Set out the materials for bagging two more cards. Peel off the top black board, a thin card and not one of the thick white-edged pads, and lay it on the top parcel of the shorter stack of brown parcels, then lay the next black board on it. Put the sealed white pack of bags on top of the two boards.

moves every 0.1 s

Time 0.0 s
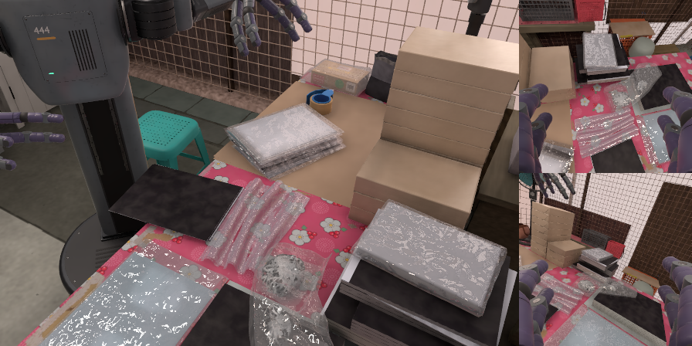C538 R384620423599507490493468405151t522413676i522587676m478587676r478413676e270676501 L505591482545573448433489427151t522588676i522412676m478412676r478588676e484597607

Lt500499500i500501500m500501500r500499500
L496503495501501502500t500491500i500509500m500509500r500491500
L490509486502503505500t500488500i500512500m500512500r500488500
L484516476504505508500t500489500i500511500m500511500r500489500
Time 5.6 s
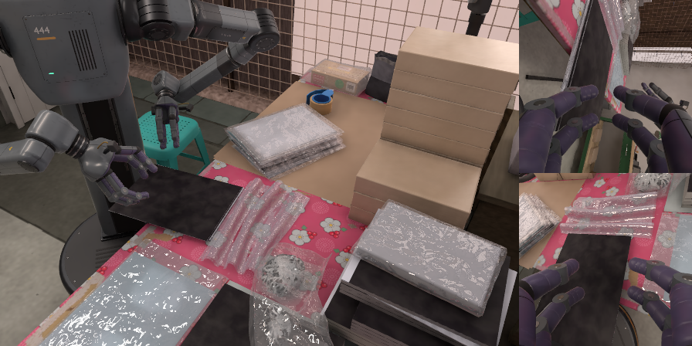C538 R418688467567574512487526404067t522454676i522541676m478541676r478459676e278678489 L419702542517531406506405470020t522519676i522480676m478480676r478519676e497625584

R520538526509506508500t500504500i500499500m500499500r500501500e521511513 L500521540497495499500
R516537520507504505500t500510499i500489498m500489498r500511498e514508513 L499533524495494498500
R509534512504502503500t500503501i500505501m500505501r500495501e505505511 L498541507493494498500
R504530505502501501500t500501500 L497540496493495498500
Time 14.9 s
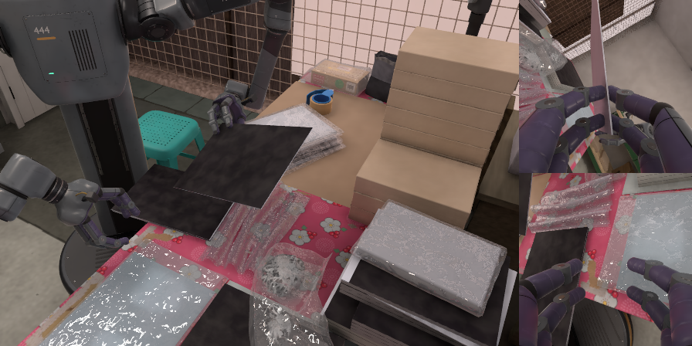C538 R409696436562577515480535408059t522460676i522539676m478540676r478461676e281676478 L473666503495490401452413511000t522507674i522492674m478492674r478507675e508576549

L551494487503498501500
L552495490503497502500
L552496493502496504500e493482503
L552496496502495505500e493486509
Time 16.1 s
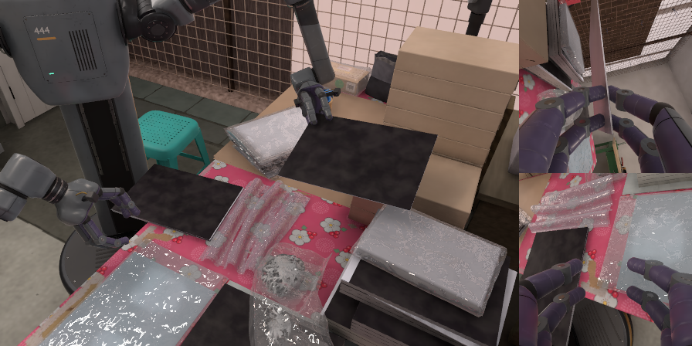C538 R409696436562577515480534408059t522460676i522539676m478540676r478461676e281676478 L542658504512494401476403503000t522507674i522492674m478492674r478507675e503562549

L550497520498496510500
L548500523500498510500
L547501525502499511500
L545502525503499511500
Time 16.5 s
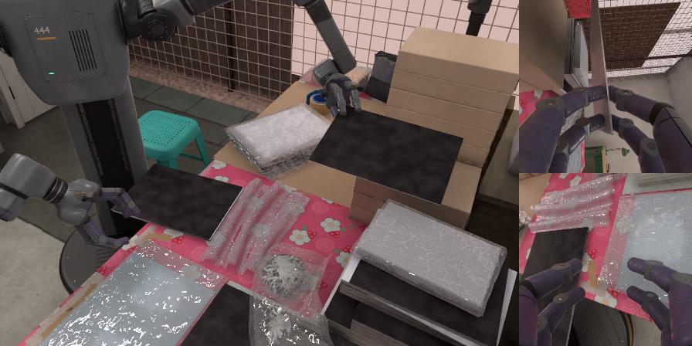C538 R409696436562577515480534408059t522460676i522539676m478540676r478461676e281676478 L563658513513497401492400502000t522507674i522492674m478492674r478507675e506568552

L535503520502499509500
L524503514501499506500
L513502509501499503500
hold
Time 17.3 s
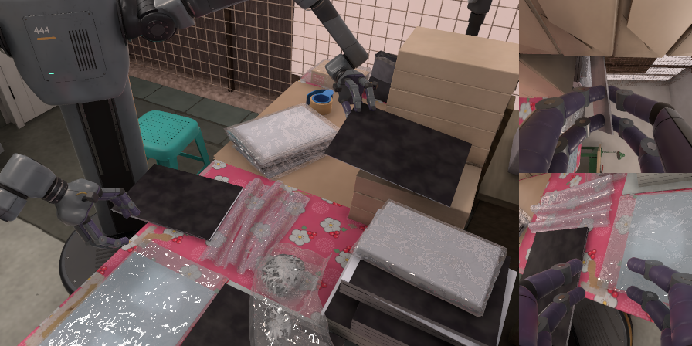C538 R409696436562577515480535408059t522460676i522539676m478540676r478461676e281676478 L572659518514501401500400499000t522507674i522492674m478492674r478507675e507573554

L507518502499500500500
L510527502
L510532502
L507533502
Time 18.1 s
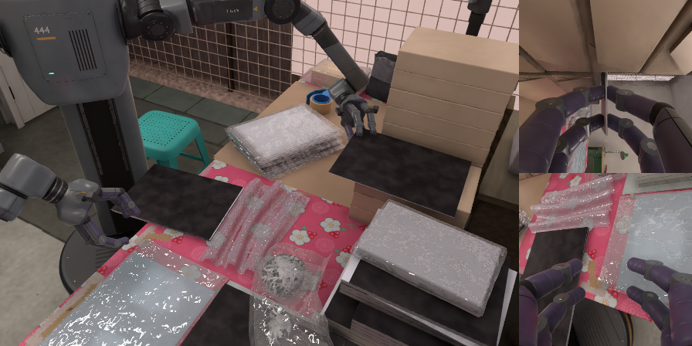C538 R409696436562577515480534408059t522460676i522539676m478540676r478461676e281676478 L577682519513500401500400500000t522507674i522492674m478492674r478506675e509595562

L500512500t500482490i500526486m500525487r500472484
L500507500t500494497i500509496m500509496r500490495
Lt500501500i500499500m500499500r500501500
Lt500502500i500498500m500498500r500502500
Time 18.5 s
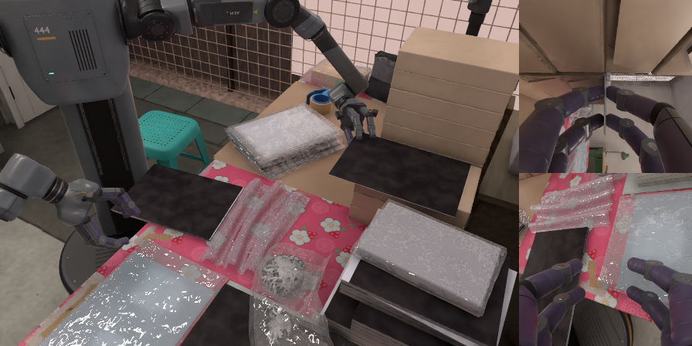C538 R409696436562577515480534408059t522460676i522539676m478540676r478461676e281676478 L577684519514500401500400500000t522508675i522490675m478490675r478508676e509599564

Lt500503500i500498500m500497500r500503500
Lt500504500i500497500m500497500r500504500
Lt500506500i500494500m500494500r500508500
Lt500505501i500493501
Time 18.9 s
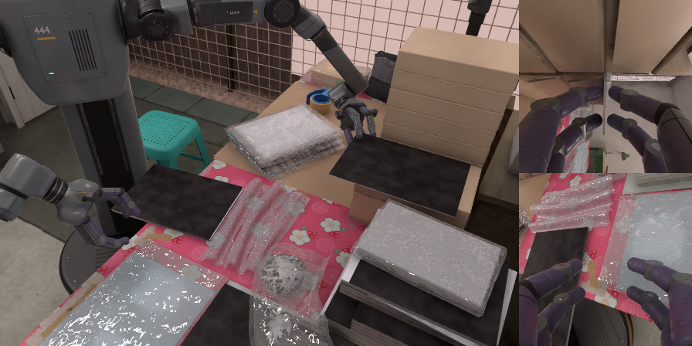C538 R409696436562577515480534408059t522460676i522539676m478540676r478461676e281676478 L577684519514500401500400500008t522513675i522486675m478486675r478514675e509598563

Lt500504501i500496501m500497501
hold
hold
hold
L495500511t500504500i500498500m500497500r500503500
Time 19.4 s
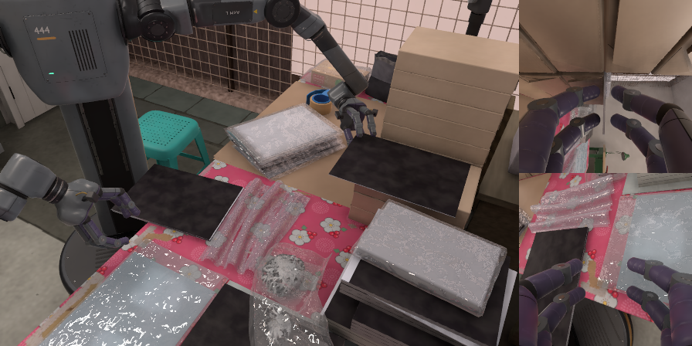C538 R409696436562577515480534408059t522460676i522539676m478540676r478461676e281676478 L577684520514500401500400500014t522516676i522483676m478484676r478517676e509598563

L489500523
L482499531502500500500t500503500
L475498533504501499500
L464495526508503497500i500499500
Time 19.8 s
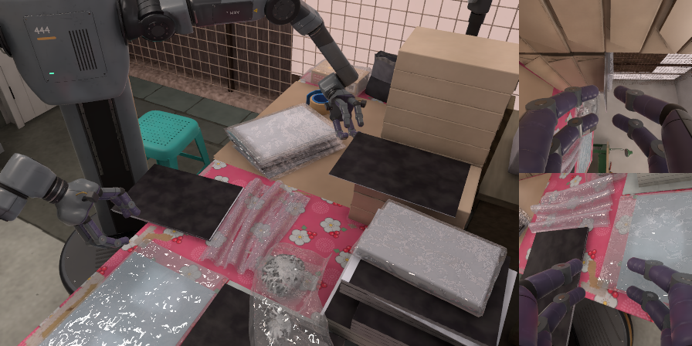C538 R409696436562577515480534408059t522460676i522539676m478540676r478461676e281676478 L567684533513505401499400494020t522520676i522481676m478481676r478520676e509595563

L453493518512504496500
L448491513514504496500
L446492511515505497500
L446496509515506499500e495467471
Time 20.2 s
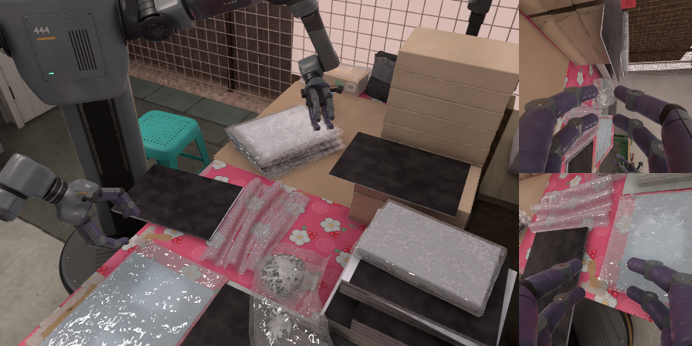C538 R409696436562577515480535408059t522460676i522539676m478540676r478461676e281676478 L544681539509526404493404473020t522520676i522480676m478481676r478520676e509578553

L447499507515506500500e495474471
L447502505515506501500
L446504503515506503500
L445507502513506505500
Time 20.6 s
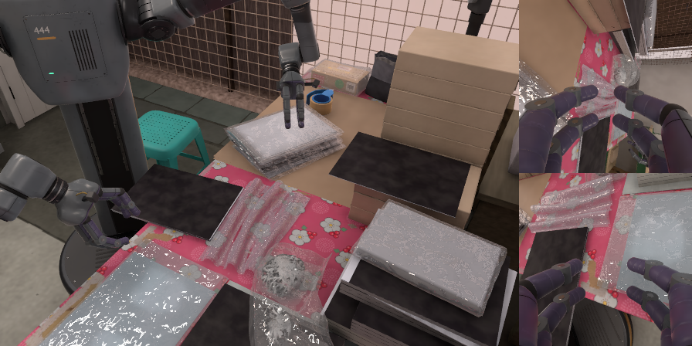C538 R409696436562577515480534408059t522460676i522539676m478540676r478461676e281676478 L521683541502547412492412453020t522520676i522480676m478481676r478520676e506567541

L446508501512506506500
L447510501511505506500
L447511501509505507500
L447512501507504508500e500504489
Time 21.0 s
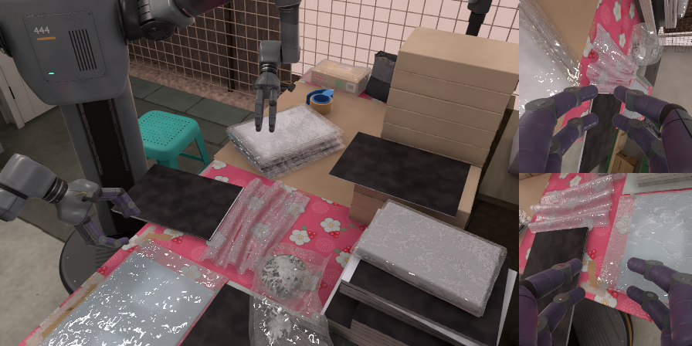C538 R409696436562577515480534408059t522460676i522539676m478540676r478461676e281676478 L497688542492559420497419441020t522520676i522480676m478481676r478520676e504563534

L447513501504503508500
L447513503501502508500
L447512504498501508500
L447510507494499507500
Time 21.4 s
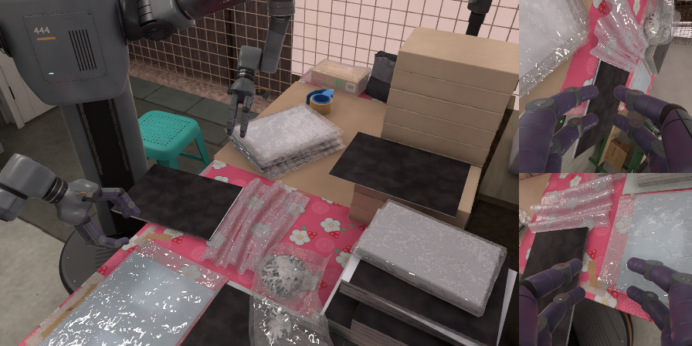C538 R409696436562577515480535408059t522460676i522539676m478540676r478461676e281676478 L473693543485558420505419441020t522520676i522480676m478481676r478520676e506569536

L447509509492498505500
L448509510490496503500
R500500501 L450508511488494501500
R502504506 L453507511489493498500
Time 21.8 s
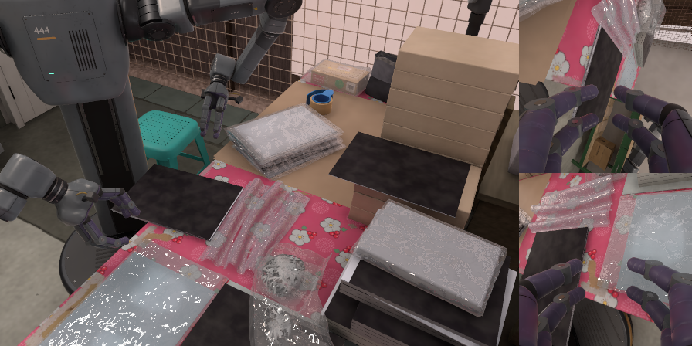C538 R409696437562577515480535408059t522460676i522539676m478540676r478461676e281676478 L451697548490543410512411456020t522520676i522480676m478481676r478520676e510587555

R505508513 L456507511491492496500
R508511519 L457508510493491496500
R511515526 L457510509495490494500
R513518532 L457512508496489493500
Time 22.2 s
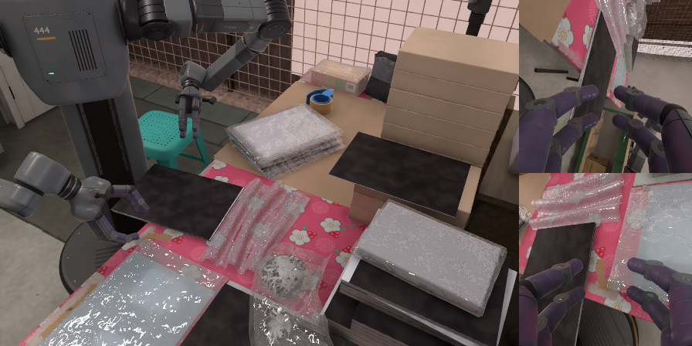C538 R414702446562577515480535408059t522460676i522539676m478540676r478461676e281677482 L432700552507533406509406467020t522520676i522480676m478481676r478520676e505611575

R514520536e502507520 L462519506496489493500
R515522537e503508522 L468527503496490494500
R514520536e503506519 L478535499495492496500
R512517532 L488541495494493497500
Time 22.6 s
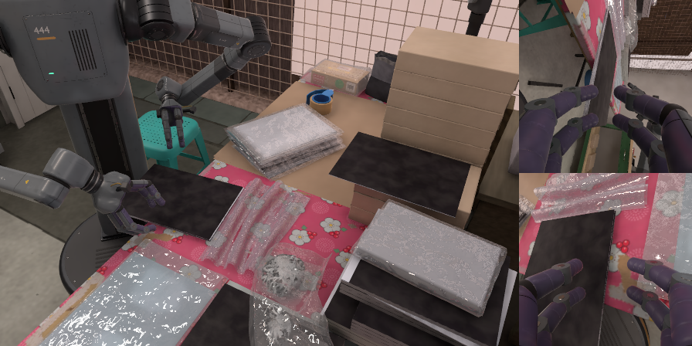C538 R420711462562577515480534408059t522460676i522539676m478540676r478461676e282680491 L421713552524524406505403477020t522520676i522480676m478481676r478520676e490633590

R510513525 L495539494494495498500
R508508519 L498531495495497499500
R505504512 L499519496498498500500
R502501505 L499508498
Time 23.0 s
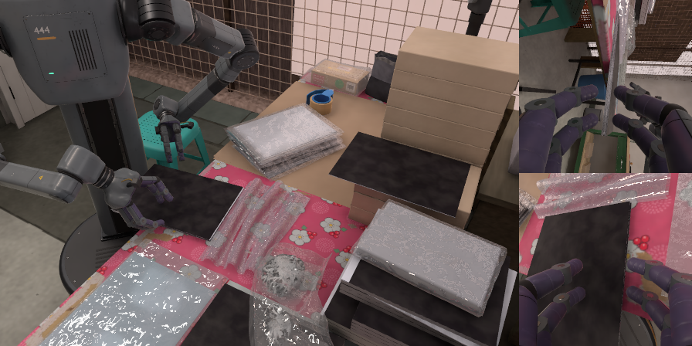C538 R423714470562577515480534408059t522460676i522539676m478540676r478461676e283681494 L420724550528517406505401484020t522520676i522480676m478481676r478520676e480644593

hold
hold
R500500501
R503500505
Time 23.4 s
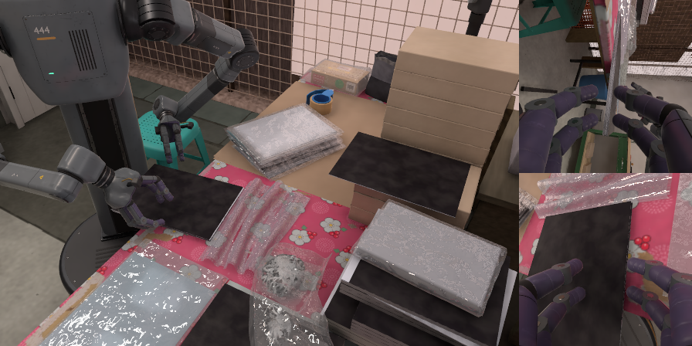C538 R423714470562577515480534408059t522460676i522539676m478540676r478461676e283681494 L420724550528518406505402483020t522520676i522480676m478481676r478520676e480644593

R505500510
R507500512
R507500512e506503507
R508500515
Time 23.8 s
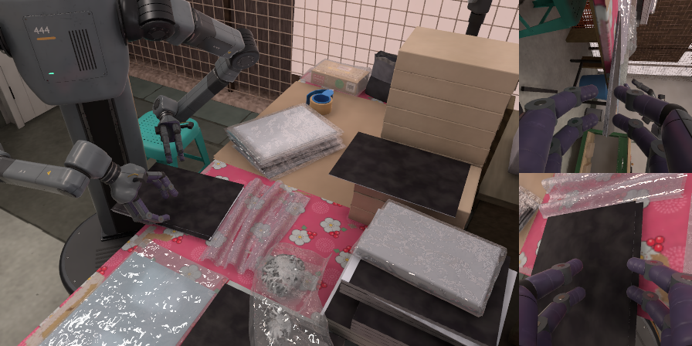C538 R426714475562577515480534408059t522460676i522539676m478540676r478461676e285682496 L420724550528518406505402483020t522520676i522480676m478481676r478520676e480644593

R509501517m500499499
R511501519
R512500522
R512500521
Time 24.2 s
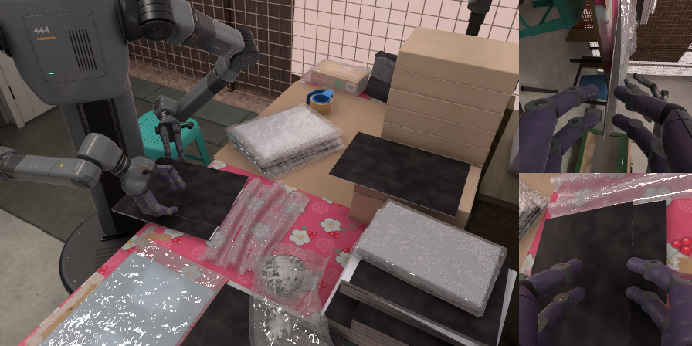C538 R431714484562577515480534408059t522460676i522539676m478540676r478461676e288683499 L420724550528518406505402483020t522520676i522480676m478481676r478520676e480644593

R510500518
R506500510e505502507
hold
hold
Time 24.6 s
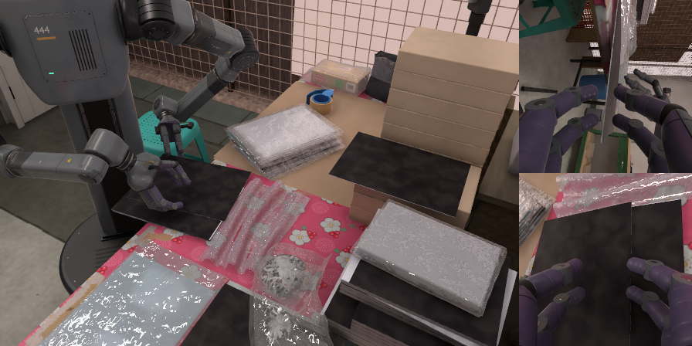C538 R433715488562577515480534408059t522460676i522539676m478540676r478461676e290684501 L420724551528518406505402483020t522520676i522480676m478481676r478520676e480644593

hold
R496495491 L494499494500498500500
R491489480 L488499488500497500500
R486484470 L485499487500497500500
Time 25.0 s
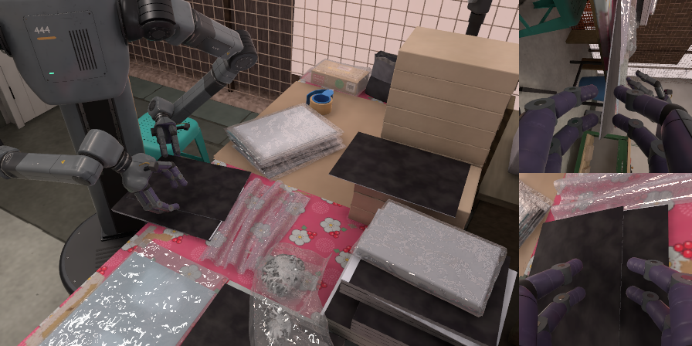C538 R430711482562577515480534408059t522460676i522539676m478539675r478461676e289684499 L417724547531518407505402483020t522520676i522480676m478481676r478520676e478646593

R482481462e493496484 L487499488500497500500t500496500i500505500m500504500r500497500
R481479459e493495483 L492499493t500495500m500505500r500496500
R481479458e494494481 Li500506500m500505500r500496500
R481479458e494494480 L500500500500500500500t500495500i500506500m500505500r500496500
